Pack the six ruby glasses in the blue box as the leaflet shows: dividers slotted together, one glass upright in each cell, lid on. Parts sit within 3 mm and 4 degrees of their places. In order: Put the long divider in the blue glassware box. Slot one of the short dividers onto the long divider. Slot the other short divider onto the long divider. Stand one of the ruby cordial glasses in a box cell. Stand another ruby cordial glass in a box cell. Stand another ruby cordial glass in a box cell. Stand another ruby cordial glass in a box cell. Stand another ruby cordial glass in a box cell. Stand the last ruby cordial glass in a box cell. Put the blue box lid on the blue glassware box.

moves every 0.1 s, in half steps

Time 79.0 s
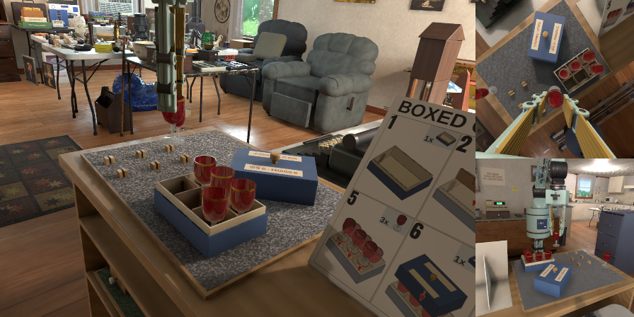C523 R471538402500600502492502400042e395371364

R554502398496504498500
R551504400
R546508413497502500500
R536508429
R526510454497502497500
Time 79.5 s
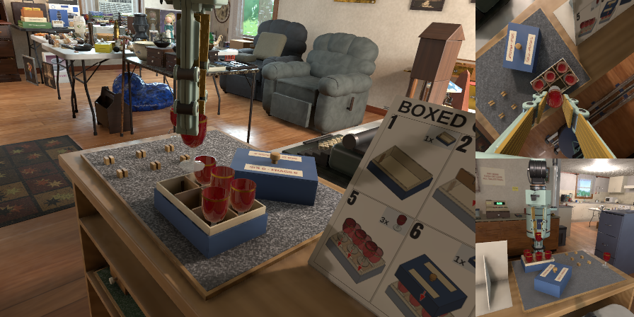C523 R482539380499600501490501400042e403373350

R515508474
R505506490
hold
hold
hold
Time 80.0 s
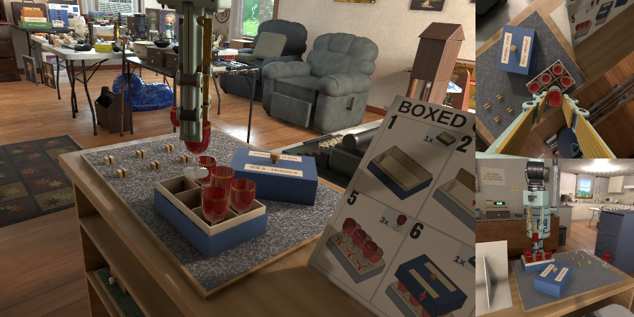C523 R483540377500600500490500401042e404373348

R500510500
R500524500
R500546500
R500562500
R500570500
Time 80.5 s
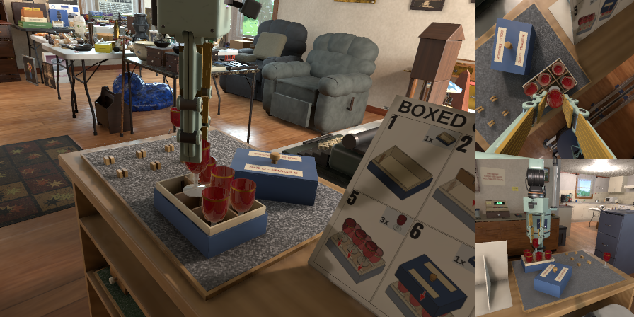C523 R483551377500600500490500401042e408378350

R500568500
R500560500
R500548500
R500532500
R497520500
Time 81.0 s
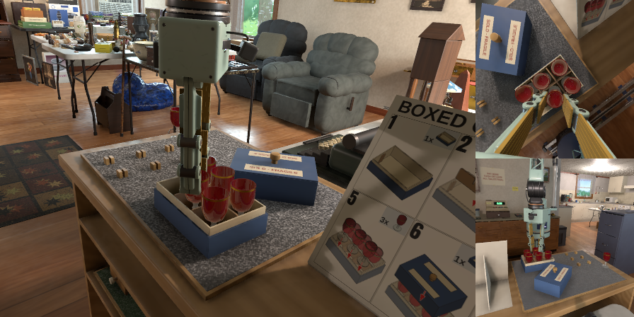C523 R483564377500600500490500401042e414387352

R499512498
R500508500
hold
hold
R500502500500500500514
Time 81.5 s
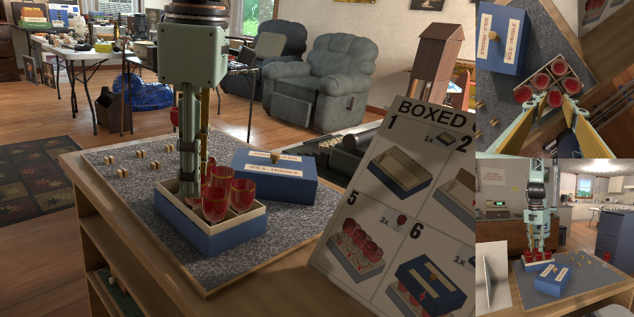C523 R483565377501600500490500401042e414388353

hold
hold
hold
hold
hold
R500490500
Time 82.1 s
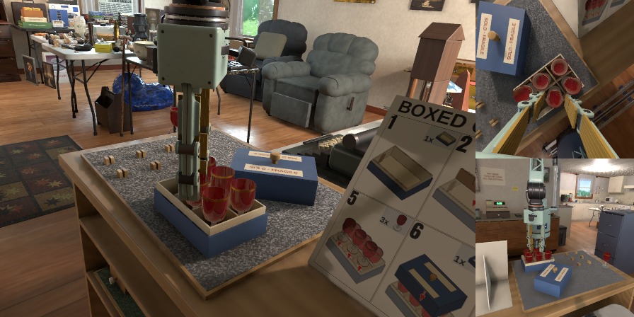C523 R483565377501600500490500401056e415388352

R500472500
R498458507
R496452517
R490460543
R482472577
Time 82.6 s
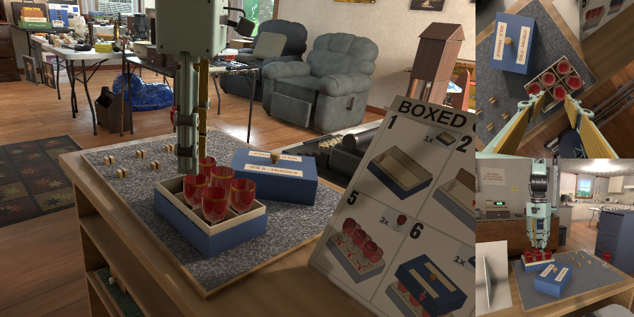C523 R482555383501600500490500401056e410382353

R477488602
R475496612
R473500613
R473502613
R473502613
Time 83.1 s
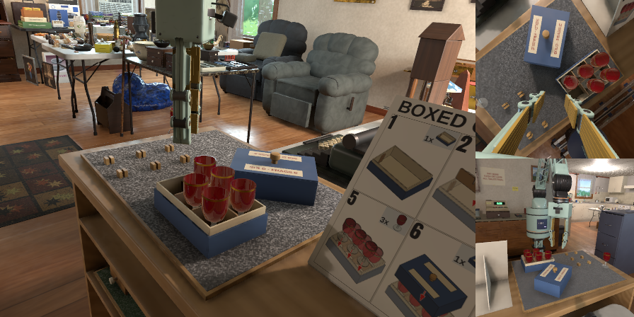C523 R475554413500600499489499401056e404385371

R476500613
R475500612
R475500614
R473502613
R473502613
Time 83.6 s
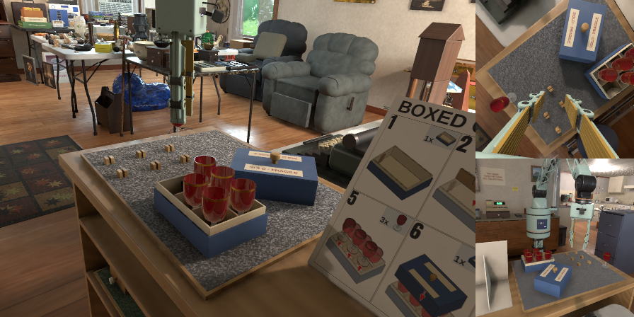C523 R468554443500600498489499401056e398391388

R473502613
R473502613
R475504612
R474506610
R477506602
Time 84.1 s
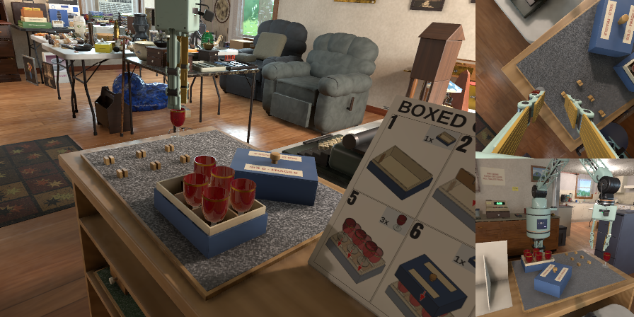C523 R462555472500600498489498401056e392402405

R481508588
R487512564
R493516535
R498512513
R500506503
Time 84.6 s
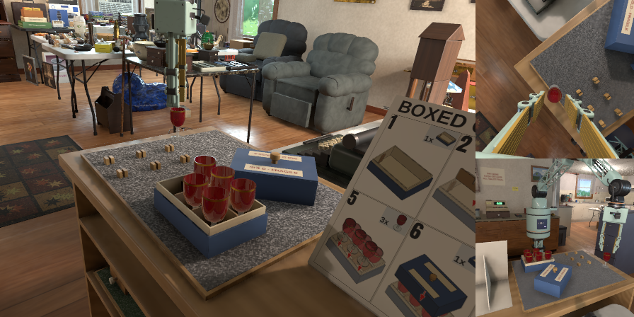C523 R459558484500600499490499401056e390410413

hold
hold
R502500499501500502500
hold
hold
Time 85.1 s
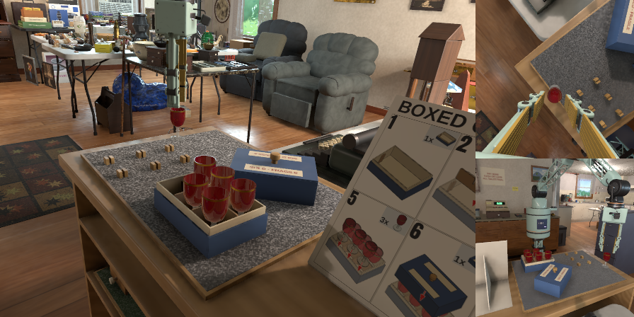C523 R459558484500600500490500401056e390409412

R500508500
R500518500
R500532500
R500538500
R500532500
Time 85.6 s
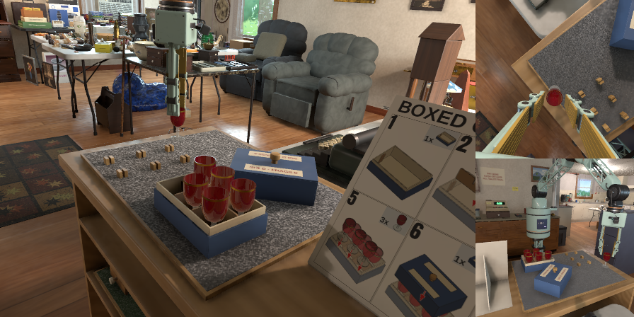C523 R459564484500600500490500401056e391413413

R500520500
R500508500
hold
hold
R498500501500500500483
R498500501
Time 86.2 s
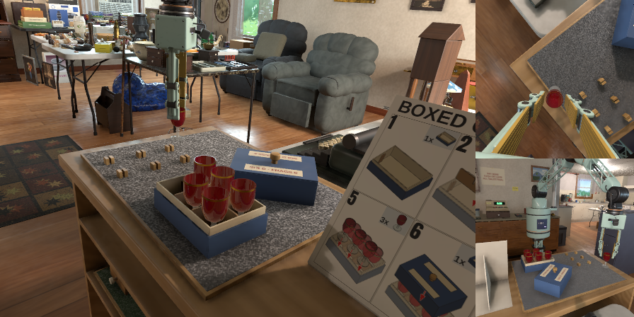C523 R459566484500600500490500401055e392415414

hold
hold
hold
hold
R502482499
R500462494
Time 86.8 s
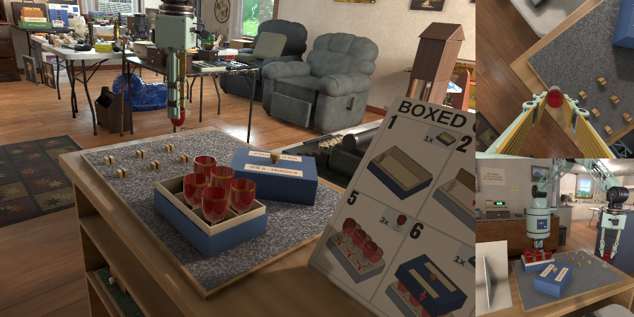C523 R459565484500600500490500401041e392414414

R503432479
R506416461
R512416434
R515430413
R519450399
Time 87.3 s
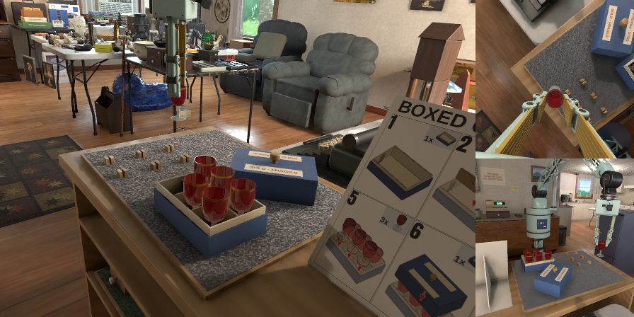C523 R461547471501600501490501401041e390396403

R516460393
R519470391
R519478388
R521484387
R518488386
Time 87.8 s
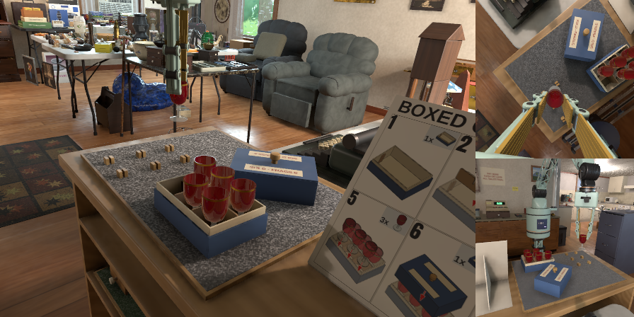C523 R466539442500600502490502401041e392381385

R518494386
R518496386
R521498387
R521498387
R518500386
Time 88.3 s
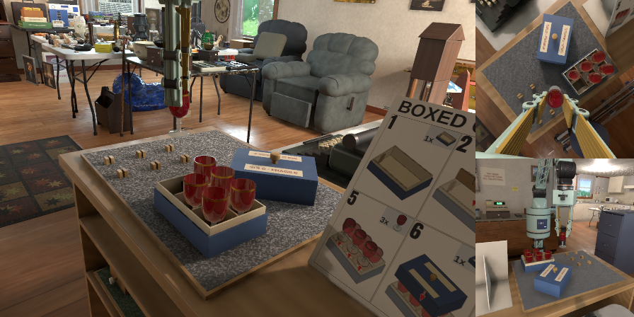C523 R471538413500600502490502401041e395374368

R516504391
R515506405
R514508424
R509510450
R505510469
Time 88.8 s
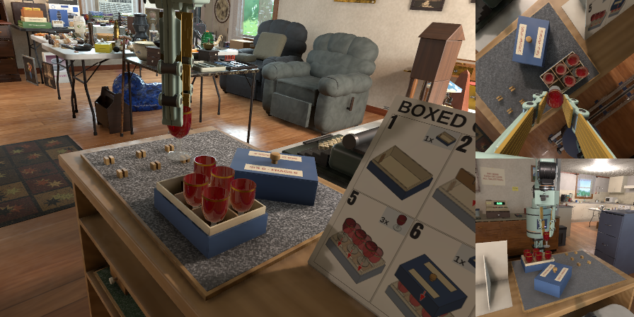C523 R474539390500600501490501401041e399371355

hold
R500504497
hold
hold
R498512501
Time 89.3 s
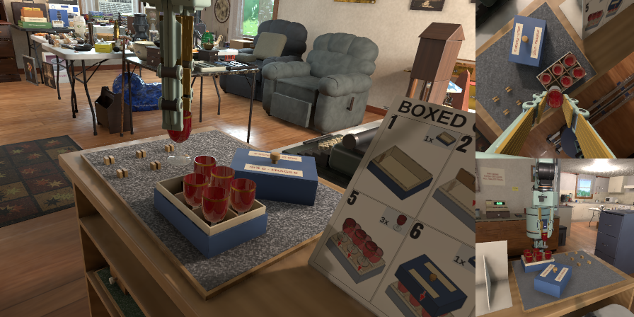C523 R475540388500600500490500401041e399371355

R498524501
R500546500
R500560500
R500570500
R500570500
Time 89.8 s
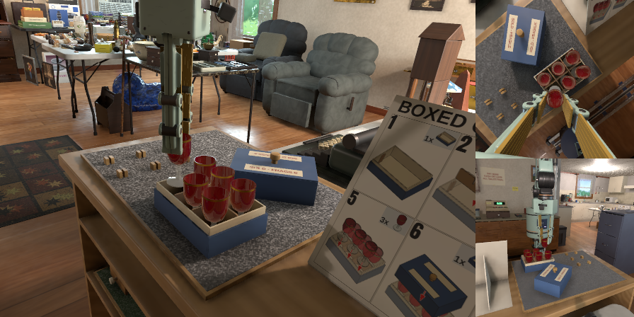C523 R474553389499600500490500401041e405379358

R500560500
R500548500
R500532500
R500520500
R500510500
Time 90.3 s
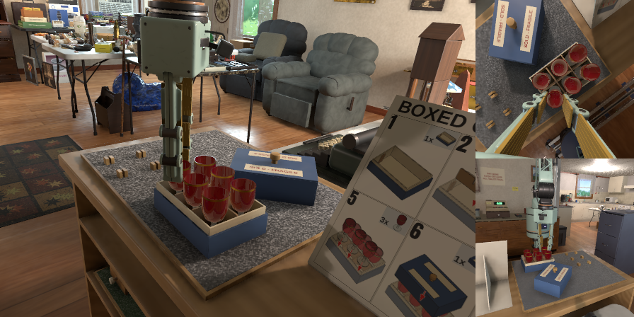C523 R475565389499600500490500401041e410386360

R499506498
hold
hold
hold
R501502502500500500514
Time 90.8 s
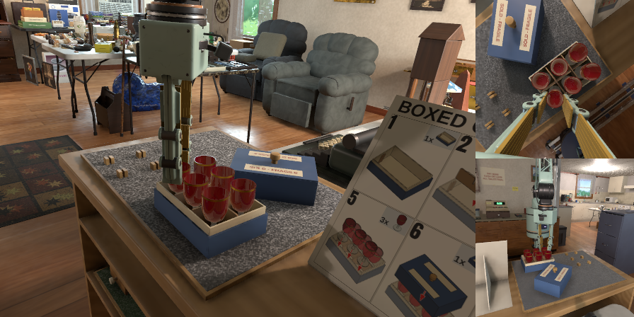C523 R474565388500600500490500401041e410386360

hold
hold
hold
hold
hold
R500496500
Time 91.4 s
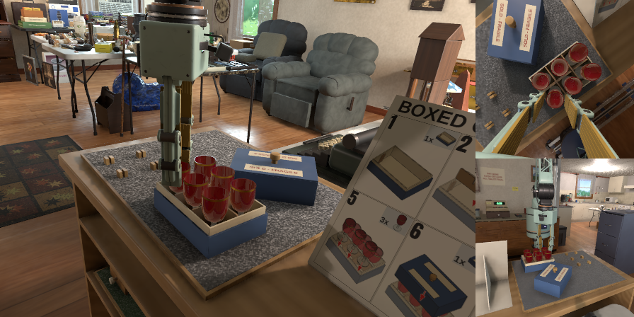C523 R475565389500600500490500401056e410386360

R500482500
R500468500500500500482
R507458505
R519458513
R546472529
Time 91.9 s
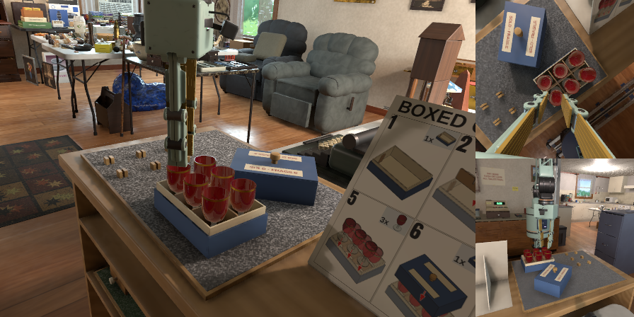C523 R477556390500600500490500401038e407382359

R572488543
R590502555
R595504558
R599502560
R599504560
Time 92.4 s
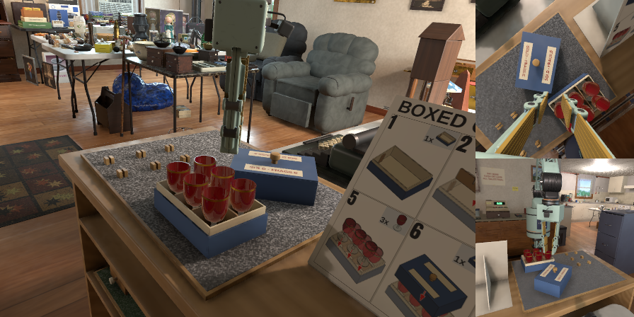C523 R501555405498600499490499401038e416398365

R595506558
R594508556
R583512550
R565516539
R542518524
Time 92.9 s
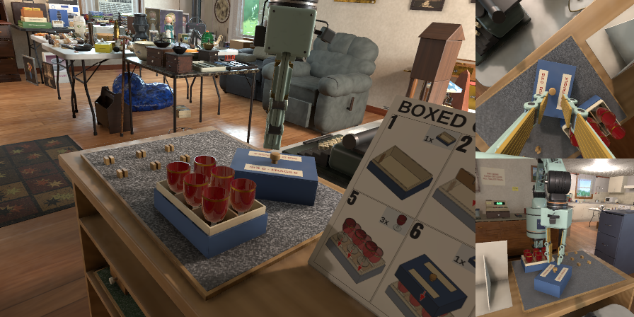C523 R521557417498600499490499401038e426422372

R522518513
R508514503
hold
hold
hold
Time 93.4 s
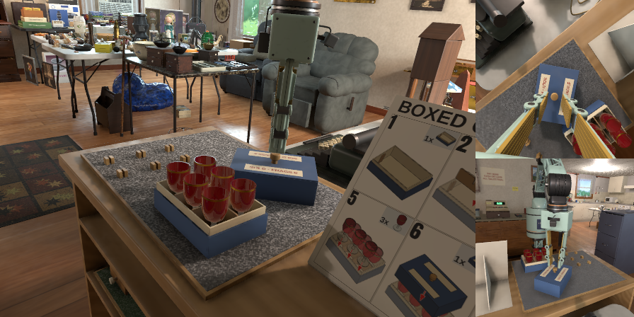C523 R523560418500600500490500401038e427425372

R500508500
R500518500
R500530500
R500536500
R500530500
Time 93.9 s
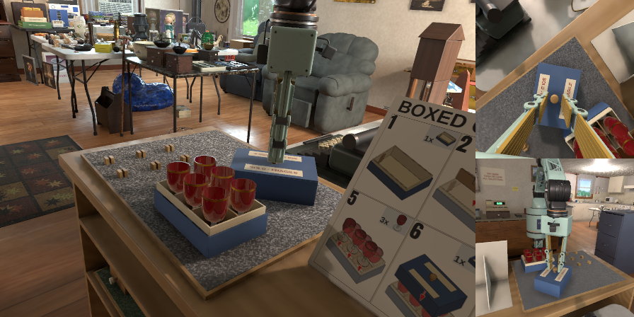C523 R523566418499600500490500401038e428428373

R500520500
R500508500
hold
hold
R500500500500500500475
hold
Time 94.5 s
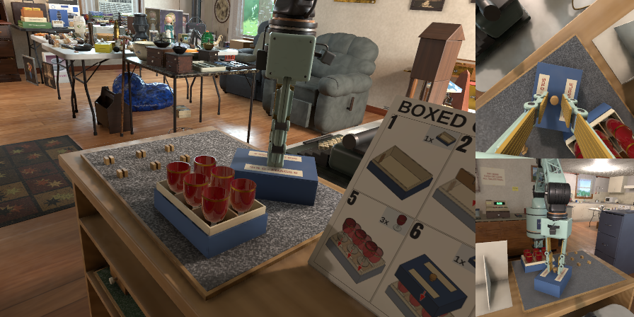C523 R523568418500600500490500401038e428429373

hold
hold
hold
hold
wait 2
R499482498
